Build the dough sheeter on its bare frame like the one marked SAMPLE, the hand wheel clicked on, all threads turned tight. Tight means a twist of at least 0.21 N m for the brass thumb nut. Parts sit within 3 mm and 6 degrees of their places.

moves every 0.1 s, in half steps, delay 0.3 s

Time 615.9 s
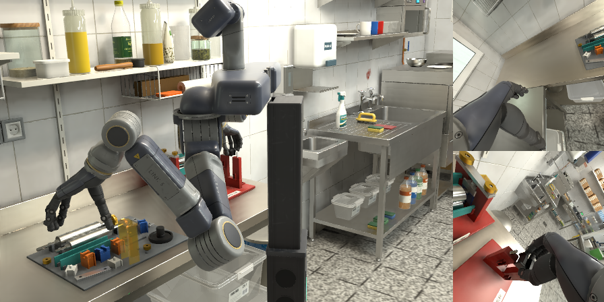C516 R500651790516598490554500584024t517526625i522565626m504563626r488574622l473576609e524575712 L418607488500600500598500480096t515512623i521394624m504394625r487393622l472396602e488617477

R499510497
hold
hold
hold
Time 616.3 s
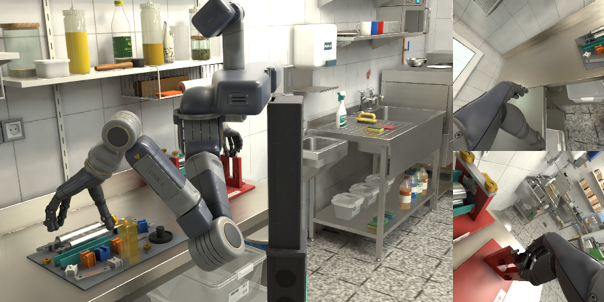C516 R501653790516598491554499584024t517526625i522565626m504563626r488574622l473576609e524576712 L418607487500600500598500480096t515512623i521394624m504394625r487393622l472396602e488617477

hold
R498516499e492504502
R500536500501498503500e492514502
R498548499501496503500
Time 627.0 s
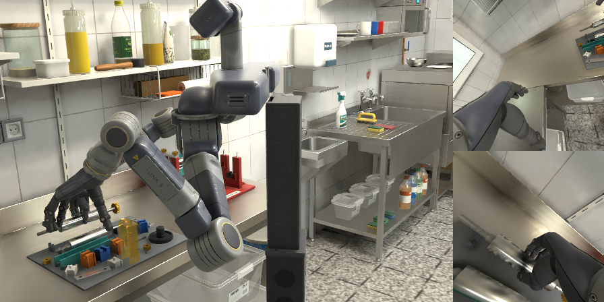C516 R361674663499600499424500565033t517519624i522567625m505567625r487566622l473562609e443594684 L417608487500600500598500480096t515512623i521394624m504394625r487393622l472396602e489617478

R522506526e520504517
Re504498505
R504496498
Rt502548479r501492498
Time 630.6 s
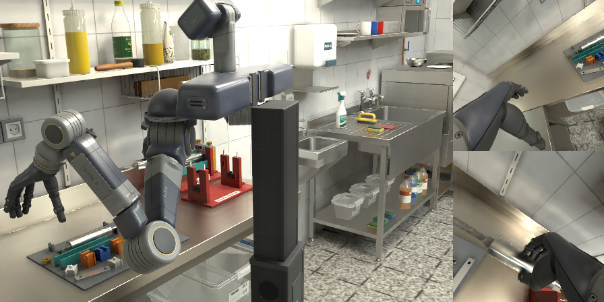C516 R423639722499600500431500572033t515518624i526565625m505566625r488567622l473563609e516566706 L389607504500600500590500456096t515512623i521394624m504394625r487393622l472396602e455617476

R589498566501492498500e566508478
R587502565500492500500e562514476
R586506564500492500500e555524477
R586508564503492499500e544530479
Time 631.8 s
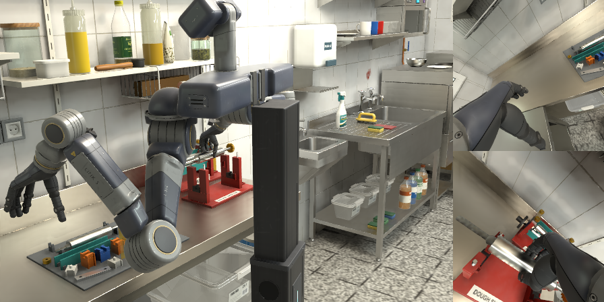C516 R478648765500600500420500560033t515518624i517566625m505566625r488565621l473562609e550581693 L390607504500600500590500456096t515512623i521394624m504394625r487393622l472396602e455617476

R500574496501500498500i504476491l500502500
R500552496i502474490m500487495
R502522497
R503500495i500473489m500486494r500493498l500499500
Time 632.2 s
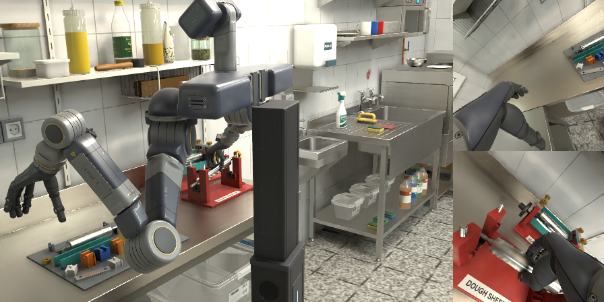C516 R483667768500600500419500559033t516519624i519567625m505566625r489565622l472562609e547594693 L389607504500600500590500456096t515512623i521394624m504394625r487393622l472396602e455617476

R500490496
hold
hold
hold
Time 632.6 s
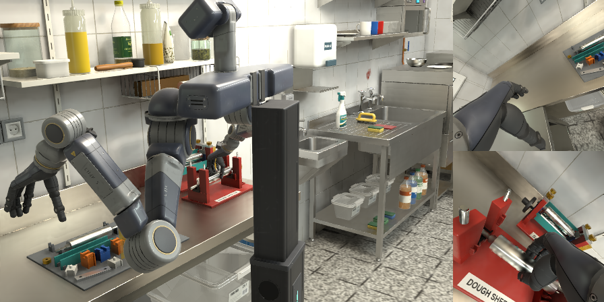C516 R483673768500600500419500559033t516519624i519567625m505566625r489565622l473562609e545598692 L390607504500600500590500456096t515512623i521394624m504394625r487393622l472396602e455617476

R500492496
R499492495
R500492496
hold
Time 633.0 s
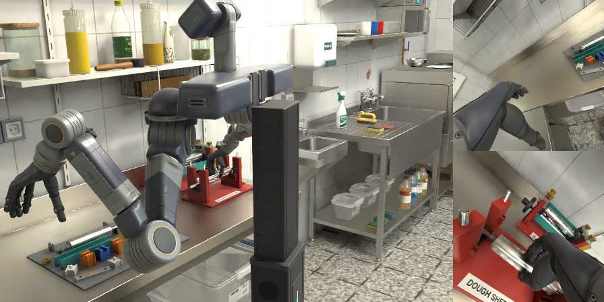C516 R483673768500600500419500559033t516519624i519567625m505566625r489565622l473562609e545598692 L389607504500600500590500456096t515512623i521394624m504394625r487393622l472396602e455617476

hold
hold
R499494497497496501500
R499498497494490503500
R498500496493488505500
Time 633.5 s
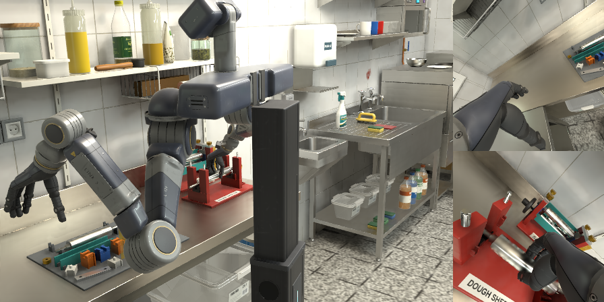C516 R483672768500600500419500559033t516519624i519567625m505566625r489565622l473562609e545598692 L390607504500600500590500456096t515512623i521394624m504394625r487393622l472396602e455617476

R498502496494492506500t502548479l500501500
R499502497496496502500
R499504497
R501502498
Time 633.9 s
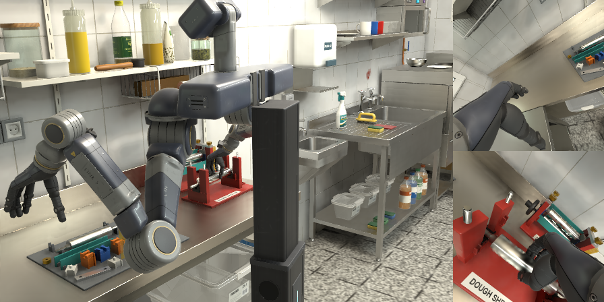C516 R482673768497600496416500554033t516519624i519567625m505566625r489565622l473562609e543600693 L389607504500600500590500456096t515512623i521394624m504394625r487393622l472396602e455617476

R502504497
R502504497l500499500
R500504496
R501502498
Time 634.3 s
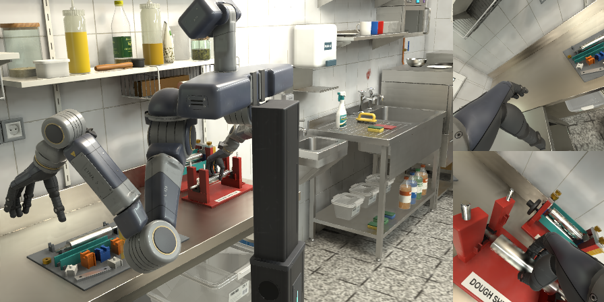C516 R482675768497600494415500553033t516519624i518567625m505566625r489564622l473562609e541602693 L389607504500600500590500456096t515512623i521394624m504394625r487393622l472396602e455617476

hold
hold
hold
hold
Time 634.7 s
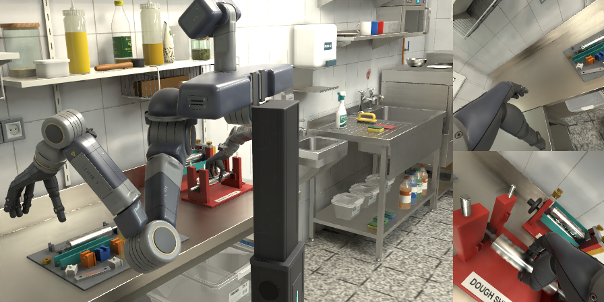C516 R482677768497600494415500553033t516519624i518567625m505566625r489564622l473562609e540603693 L389607504500600500590500456096t515512623i521394624m504394625r487393622l472396602e455617476

hold
R502492497500498500500
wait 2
R503496495t499538488i502479493m500489497r500495498
Rt499514498i501493498m500496499r500498500
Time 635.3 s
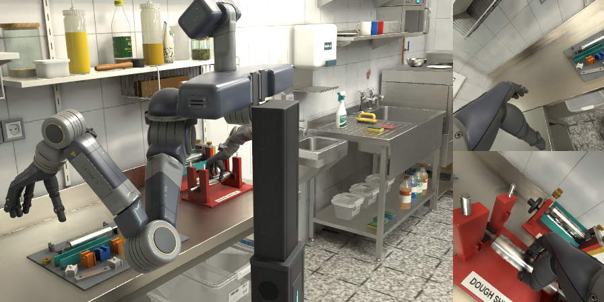C516 R482677768497600494415500553033t516519624i518567625m505566625r489564622l473562609e540603693 L389607504500600500590500456096t515512623i521394624m504394625r487393622l472396602e455617476

Rt500499500i500501500m500501500r500501500l500501500
Rt500498500i499502500m500502500r500502500l500503500
Rt500497499i499503500m500503499r500503500l500504500
Rt500496499i499503499m500504499r500504500l500505500
Rt499492499i501511499m500512499r500512500l499517500
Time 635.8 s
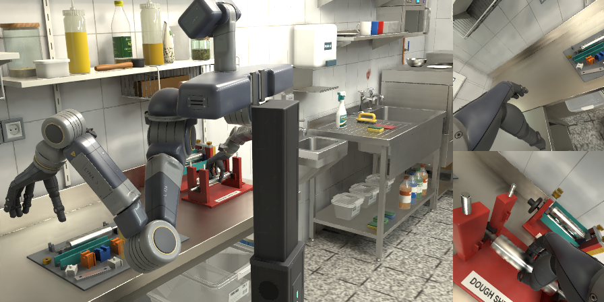C516 R482677768497600494415500553035t517518625i519569626m505567626r488565622l473562609e540603693 L389607504500600500590500456096t515512623i521394624m504394625r487393622l472396602e455617476

Rt499496500m499510500r500512499l500515500
Rt499499500i501506500r499509499l500512500
Rt499503500i502500500m499501500
R501494498
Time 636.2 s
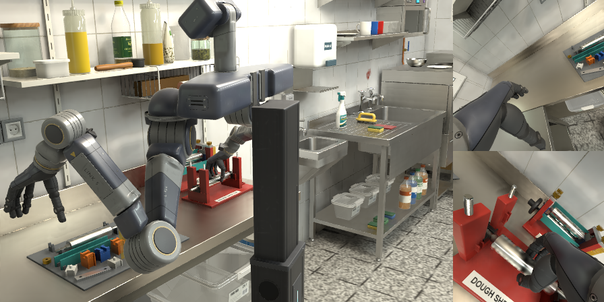C516 R482677767497600494415500552046t516513624i518574625m505573625r488571622l473570610e540603693 L390607504500600500590500456096t515512623i521394624m504394625r487393622l472396602e455617476

R501472498
R501446498e521466503
R503420499e528452504
R502404497e529446503
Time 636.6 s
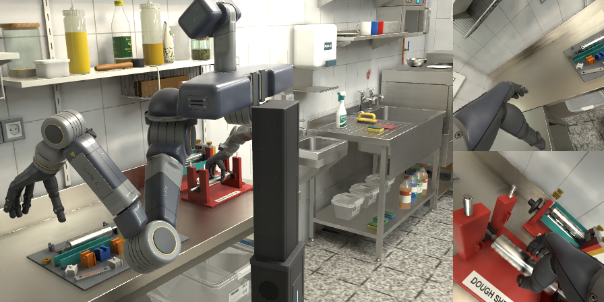C516 R482677767497600494415500552052t515513624i521580625m504580625r487580621l473582610e540603693 L389607504500600500590500456096t515512623i521394624m504394625r487393622l472396602e455617476

R492400486e532440498
R481406473500502500500
R465422452
R452440435502502501500
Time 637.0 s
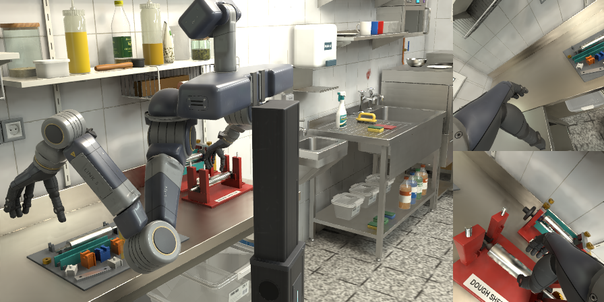C516 R482661768497600495415500552051t515514624i521580625m504580625r487580621l473582610e545594694 L390607504500600500590500456096t515512623i521394624m504394625r487393622l472396602e455617476

R443462423e517458494
R439482418500502500500e507454500
R437500417500502500500e497460505
R436512419500502500500
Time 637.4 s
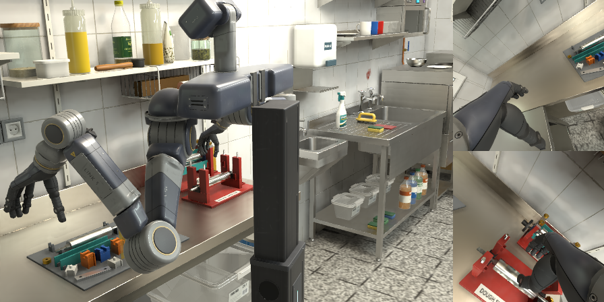C516 R475644758497600495416500554051t515514624i521580625m504580625r487580621l473582610e552583692 L389607504500600500590500456096t515512623i521394624m504394625r487393622l472396602e455617476

R438522420500504500500
R443534423
R445548427
R449558433499502502500
